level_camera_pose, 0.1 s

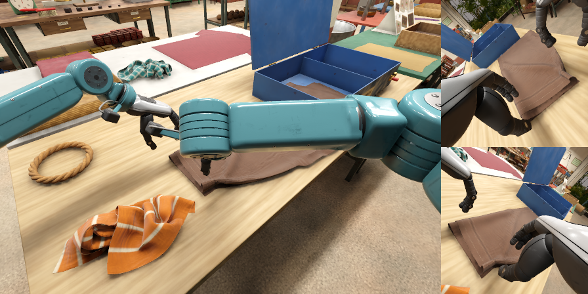R -16 356 345, -17 98 13, 48 -3 88, 46, tips 15 16 124, 21 77 125, 4 78 125. L -149 371 440, 7 100 -6, -80 2 -60, 50, tips 15 -14 125, 21 -79 125, 4 -79 125. Base. Head 0 42. Camera 480, 0 67 74, 100 0 0
R496589336483598513548497588046t500500500i500500500m500500500 L463593360507600494420502440050t500500500i500500500m500500500 B500500500 E500500

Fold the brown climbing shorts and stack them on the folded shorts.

R490595339482597517555495584046t500499500 L465597363508599494418504443051 E500501
